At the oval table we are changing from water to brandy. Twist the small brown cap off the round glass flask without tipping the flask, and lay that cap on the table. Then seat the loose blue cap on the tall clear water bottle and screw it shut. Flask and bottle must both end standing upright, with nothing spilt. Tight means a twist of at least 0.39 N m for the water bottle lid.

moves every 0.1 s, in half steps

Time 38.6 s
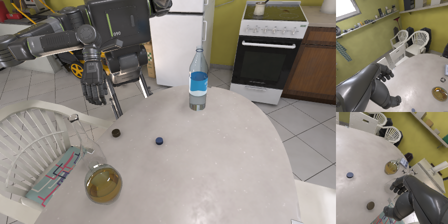C541 R432608405500600500508500400049t515515624i521579625m503579625r487578622l472581609e352564424 L493513391479595475423500564055t515488625i521418625m504417625r487417622l473415609e502520476

hold
hold
Rt500498500i500502500m501502500r500503500l500502500 L500504504t500498500i500502500m500502500r500502500l500502500
R498496504502498496500t500492500i500507500m501507500r500508500l500507500 L501516503501498498500t500496500m500501500
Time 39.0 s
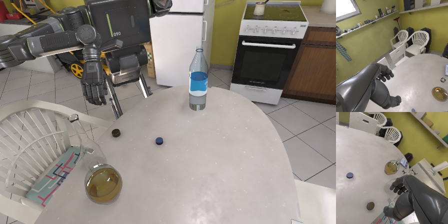C541 R432608405500600500508500400049t515515624i521579625m504579625r487579622l472582609e351564424 L493513391479594475423500564055t515488625i521418625m504418625r487417622l473416609e503520476

R496496505502496492500t500487500i500512500m500513500r500513500l500512499 L500538500504498497500t500489499i500506500m500503500e524518496
R492496507502494486500t500483500i500516500m500516500r500516500l500514497 L496554498504498497500t500497500i500502500m500501500e535522497
R489496510504490482500t500482500i500514501m500517500r500517500l500513495 L495576497506498496500t500503500i500499500e540530495
R485496513504488478500t500485499i500514499m500515500r500515499l500510495 L493594497509498495500e536542490
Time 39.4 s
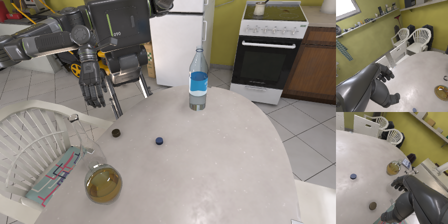C541 R431608406508600502512501401085t515497624i521597626m504596626r487597622l472598606e345565427 L492524390482596477422500563047t515483624i521422625m504420625r487419622l473417609e509525475

R483496512505488476500l500507496 L491606496510498494500
R485500513505486476500i500505499 L492610494510498494500
R486498511505486476500 L492608494508496493500
R485496513506486474500 L492612494510496494500
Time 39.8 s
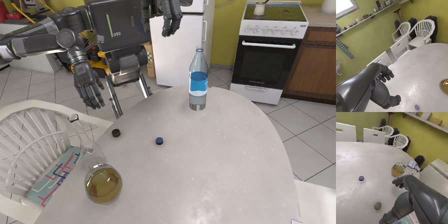C541 R429608408524597507522502402096t515489623i521605624m504606625r487606621l473602603e332566436 L490546389487598483421500562052t515487624i521420625m504420625r487419622l473417609e514537472

R485496513506488474500 L492610494510496494500
R486498511505488476500 L492610494510498494500e500552487
R489498510505490480500 L492610494508498493500e497550488
R489498508503492484500 L491612496508498493500e494554488
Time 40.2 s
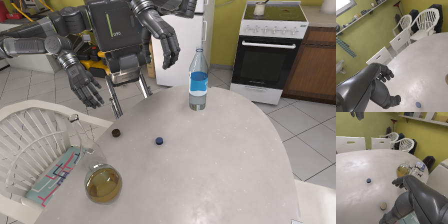C541 R426608410539591513530501405096t515488623i521604625m504606625r487606621l473602603e323566446 L489569387492599489420500560052t515487624i521420625m504420625r487419622l473417609e515548469

R494498508502494487500 L490612497507498495500e494556490
L492612498507498495500
R500496504 L490610502506498496500
R501498503501500498500 L488612506506498496500e493542497
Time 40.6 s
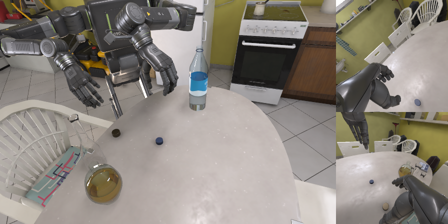C541 R425608411544589515533500405096t515488623i521604625m504606625r487606621l473602603e320565449 L487593387496600495419500559052t515487624i521420625m504420625r487419622l473417609e514560468

L489610508504498495500e492544498
R499496502500500500500 L490610511504500495500
L489610515504500497500
L489608515503500499500
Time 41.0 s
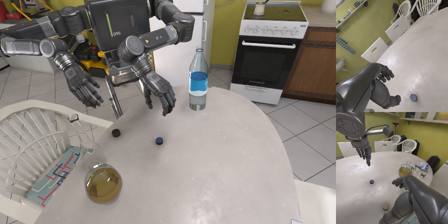C541 R425608411544588515533500406096t515488623i521604625m504606625r487606621l473602603e320565449 L484615388499600498419500558052t515487624i521420625m504420625r487419622l473417609e513570468

L489608515503500499500
L491604514e484548501
L492590512501500498500e483542503
L496572509501500498500e483536503
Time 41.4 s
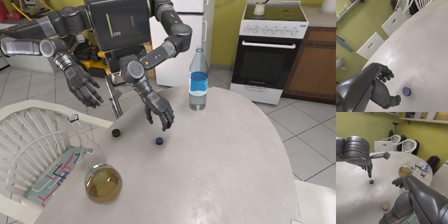C541 R425608411544588515533500405096t515488623i521604625m504606625r487606621l473602603e320565449 L482637390500600499419500558052t515487624i521420625m504420625r487419622l473417609e510581469

L497554505e485528504
L501538503
L501522503
L501514503
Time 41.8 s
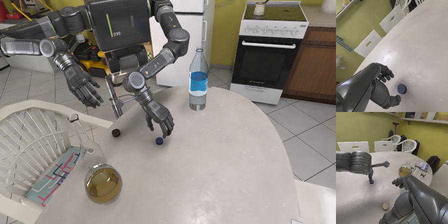C541 R425608411544588515533500405096t515488623i521604625m504606625r487606621l473602603e320565449 L482646391500600500419500558052t515487624i521420625m504420625r487419622l473417609e508585470

hold
hold
L501496503
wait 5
L502498501
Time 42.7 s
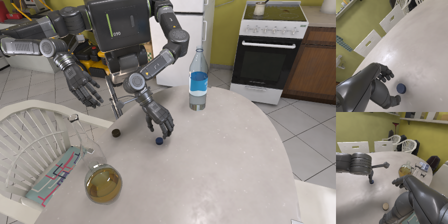C541 R425608411544588515533500406096t515488623i521604625m504606625r487606621l473602603e320565449 L482646391500600500419500558052t515487624i521420625m504420625r487419622l473417609e508586470

hold
hold
L499498502
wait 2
L499508502
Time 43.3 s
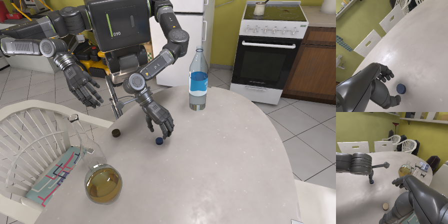C541 R425608411544588515533500406096t515488623i521604625m504606625r487606621l473602603e320565449 L482647391500600500419500558052t515487624i521420625m504420625r487419622l473417609e507586470

L497518501t500497500i500503500m500503500r500503500l500503500
L496530500t500495500m500501500
L496536500t501483497i500508499m500504499
L497538501t500497500i500502500m500501500
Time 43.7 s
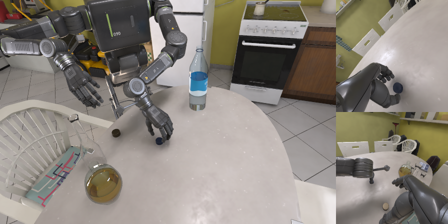C541 R425608411544588515533500406096t515488623i521604625m504606625r487606621l473602603e320565449 L481652390500600500419500558043t515480624i521424625m504422625r487421622l473420609e505589470

L502532501t500503500i500499500
L501522503
L501512503
L501506503
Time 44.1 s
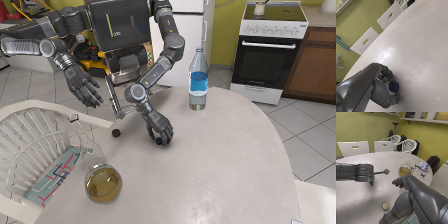C541 R425608411544588515533500405096t515488623i521604625m504606625r487606621l473602603e320565449 L481658390500600500419500558045t515483624i521423625m504422625r487422622l473420609e503591471

hold
L501498503
Lt500498500i500502500m500503500r500503500l500503500
Lt500492500i500508500m500508500r500509500l500508500
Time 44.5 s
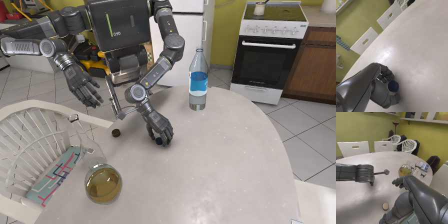C541 R425608411544588515533500406096t515488623i521604625m504606625r487606621l473602603e320565449 L481658390500600500419500558043t515482624i521424625m504424625r487423622l473422609e503591471

Lt500489500i500511500m500512500r500513500l500512500
Lt500489500i500511500m500512500r500513500l500512500
Lt500490500i500510500m500505500r500506500l500505500
Lt500501500i500499500m500500499r500504499l500504500
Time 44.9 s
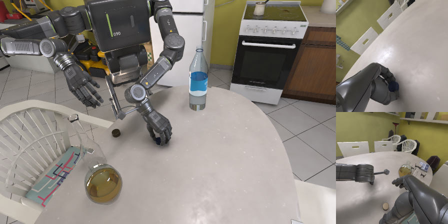C541 R425608411544588515533500406096t515488623i521604625m504606625r487606621l473602603e320565449 L481658390500600500419500558026t515474625i521434626m504433626r487436622l472434609e503591471

Lt501486496i500506498m500504498
Lt503471489i499514495m500508497r500501500
Lt503467487i499517494m500510497
Lt502472489m500512496r500501500l500501500
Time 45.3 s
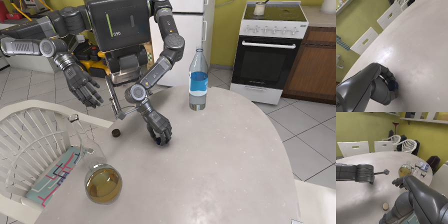C541 R425608411544588515533500406096t515488623i521604625m504606625r487606621l473602603e320565449 L481658390500600500419500558023t516470623i521433625m504432626r487438622l472436609e503591471

Lt502476491i499516495r500502500l500502500
hold
hold
L501490503
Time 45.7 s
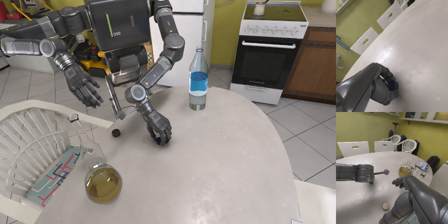C541 R425608411544588515533500406096t515488623i521604625m504606625r487606621l473602603e320565449 L481658390500600500419500558022t516471624i521434625m503433626r487439622l472438609e503591471

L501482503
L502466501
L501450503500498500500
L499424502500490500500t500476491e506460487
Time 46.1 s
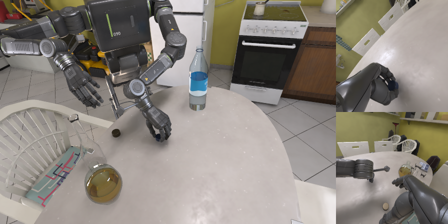C541 R425608411544588515533500406096t515488623i521604625m504606625r487606621l473602603e320565449 L481651390500600500418500557022t516471624i521434625m503433626r487439622l472438609e504589470

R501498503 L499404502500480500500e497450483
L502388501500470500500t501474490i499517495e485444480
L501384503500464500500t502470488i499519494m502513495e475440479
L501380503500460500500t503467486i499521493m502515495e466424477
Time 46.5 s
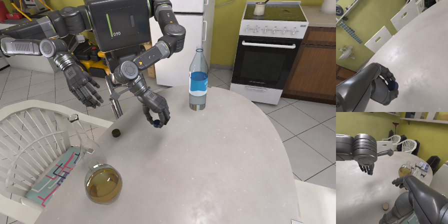C541 R425608411544588515533500406096t515488623i521604625m504606625r487606621l473602603e320565449 L481629390500600499408500539022t515471624i521434625m504433626r487439622l472438609e503579467

R503498504 L501380503500458500500t503465484i499522492m501515494e458412480
R511498505501498498500 L502380505500458500500e456412486
R520498509502498496500 L506382510500458500500t503473488i499514495m500512496r501505498l500499500e452416488
R538500514503496493500 L514392518502458501500t503487494e461428497
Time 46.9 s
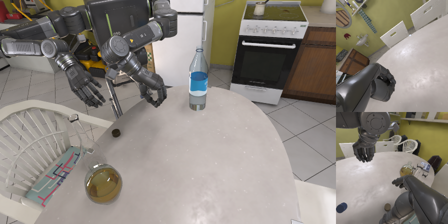C541 R428608412546587517534500406096t515488623i521604625m504606625r487606621l473602603e321565448 L482606391500600499401500510000t515451617i520444623m504446621r488441621l472437609e496562464

R556500518505494489500 L520402523500460500500t500516507i501494502m500493504r500499500e471436500
R546500515504494491500 L516438521500472500500i501495502e486460502
R523498509 L510474511m500494503
L502496505i500498501
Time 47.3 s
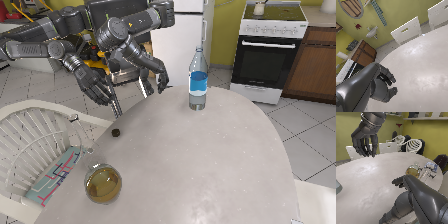C541 R435608414549585520537501407096t515488623i521604625m504606625r487606621l473602603e325567443 L484596394500600500400500494012t515466624i521439625m504439625r487439621l472437609e493553464

Lr500499500
R501498503 L501498503
hold
hold
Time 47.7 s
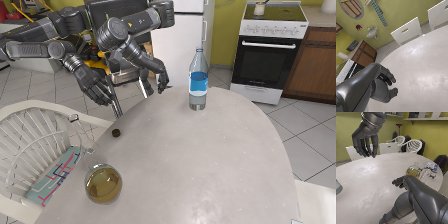C541 R435608414549585520537501407096t515488623i521604625m504606625r487606621l473602603e325568443 L484596394500600500400500494013t515467624i521439625m504439625r487439621l472437609e493553464

R501498503
L503496504
L510494503497500501500
L524490496493498501500
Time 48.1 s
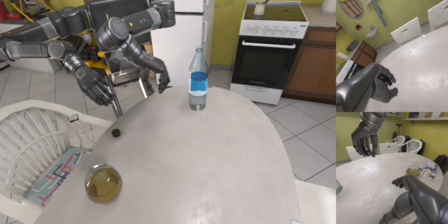C541 R435608414549585520537501407096t515488623i521604625m504606625r487606621l473602603e325568443 L485595393500600499400500494013t515467624i521439625m504439625r487439621l472437609e494553464

L544486486488498501500
L566482478486496502500
L585478470481496502500
R501496503 L600474468479496501500
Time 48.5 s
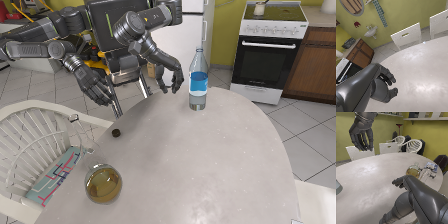C541 R435608414549585520537501407096t515488623i521604625m504606625r487606621l473602603e325568443 L499592387499599488400498492013t515467624i521439625m504439625r487439621l472437609e501551465

R502490501 L608470469478496500500
R503482499 L612470474479496499500
R504472497 L611470480479496499500
R504460495 L615470486479498497500e556488518
